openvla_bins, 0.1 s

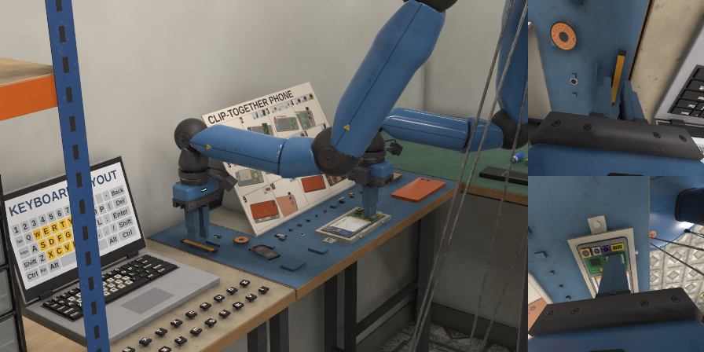R 249 80 1787, 3 94 33, 78 19 -60, 0. L -144 126 1667, 3 94 33, -63 28 -73, 17. Base. Camera 706, -3 -94 -33

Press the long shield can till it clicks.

128 129 128 128 128 128 0 128 128 128 128 128 128 47 128 128 128
